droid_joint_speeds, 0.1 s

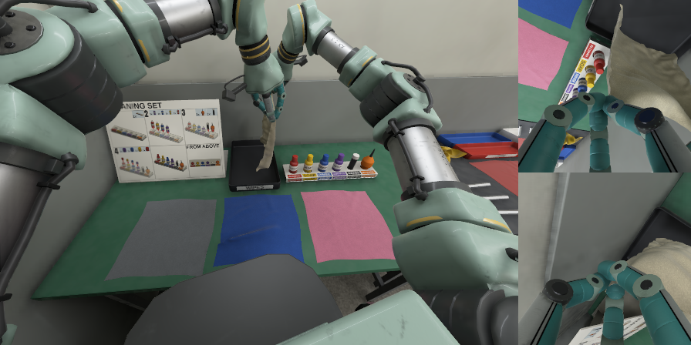R joints 103 32 -76 61 -129 92 17, 738 -256 293, 60 14 -79, -78 31 -54, 0, tips 0 -1 145, 10 -5 148, 6 9 145. L joints 118 -10 -92 54 -92 95 83, 528 -196 297, 15 -33 -93, 72 68 -13, 0, tips 0 4 148, 7 -2 148, 0 -7 145. Torso joints 266. Base. Head -17 43. Camera 106 -27 506, 70 -22 -69, -30 -96 0

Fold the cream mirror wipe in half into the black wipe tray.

[-0.08, -0.02, 0.00, -0.05, 0.01, -0.08, -0.06, 0.68, 0.000, 0.000, 0.000, 0.000, 0.000, 0.000, 0.000, 0.000, 0.000, -0.09, 0.01, -0.01, 0.07, -0.06, -0.14, 0.18, 0.70, 0.000, 0.000, 0.000, 0.000, 0.000, 0.000, 0.000, 0.000, 0.000, 0.000, 0.000, 0.000, 0.00, 0.00, 0.00]
